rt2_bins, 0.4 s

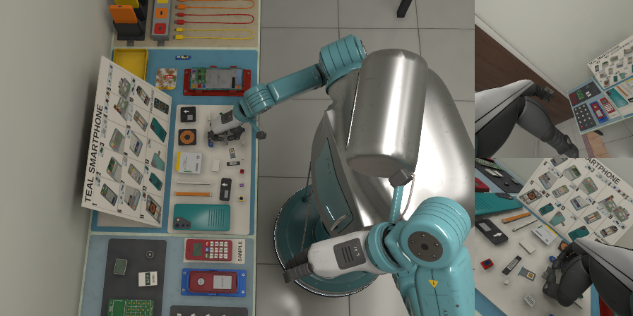R 343 -279 847, 2 12 -99, 98 -20 0, 3, tips 18 33 106, 19 59 108, 7 44 67. L 256 198 1483, 0 0 -100, -100 0 0, 96, tips 15 12 123, 21 -106 124, 4 -106 125. Base. Camera 387 268 2296, -4 -32 -95, -97 24 -4

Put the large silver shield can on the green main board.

0 129 126 132 128 128 128 255 128 128 128 128 128 128 128 129 128 128 128 128 128 128 128 0 128 128 128 128 128 128 128 128 128 128 128 128
